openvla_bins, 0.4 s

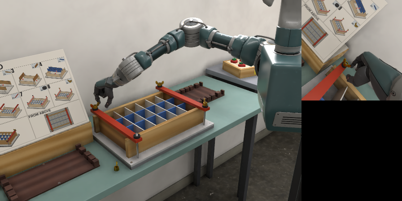R -195 10 1258, -14 84 53, -83 -39 40, 13, tips 15 28 124, 15 68 125, 6 44 74, -10 40 66, -21 39 59. Base. Camera 660, -3 -90 -43

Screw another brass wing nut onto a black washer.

131 114 107 129 132 125 43 128 118 130 127 137 130 128 128 130 128 128 129 128 128 129 128 128 128
